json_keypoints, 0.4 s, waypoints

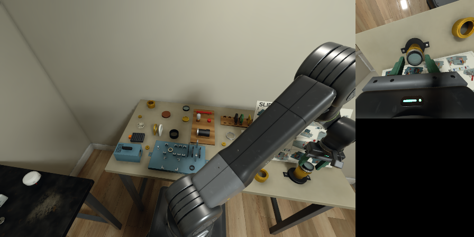R 361 -497 111, -1 -1 -100, 15 99 -1, 55. Base. Camera -88 11 751, 70 12 -70, 17 -99 0
{"arm": {"points": [361.6, -496.2, 231.2, 355.3, -534.0, 111.5, 366.7, -459.9, 111.0]}, "base": [0.0, 0.0, 0.000]}

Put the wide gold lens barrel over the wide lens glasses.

{"arm": {"points": [364.8, -487.7, 315.6, 360.8, -537.2, 196.0, 368.0, -440.5, 195.1]}, "base": [0.1, -0.1, 0.000]}
